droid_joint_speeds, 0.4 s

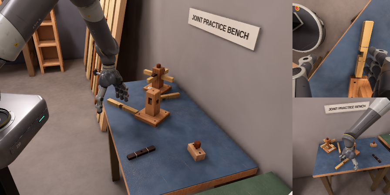R joints -40 39 27 109 -39 44 15, 305 454 73, 0 0 -100, 53 85 0, 133, tips 0 -78 178, 30 78 179, 0 77 179, -30 77 179. Torso joints 796. Camera 545 -449 631, -6 87 -50, 100 8 2

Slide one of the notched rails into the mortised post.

[0.00, 0.01, -0.01, 0.01, 0.00, -0.02, 0.01, 0.08, 0.000, -0.012, -0.004, 0.000, 0.007, -0.002, 0.000, 0.007, -0.001, 0.000, 0.008, -0.001, 0.000]
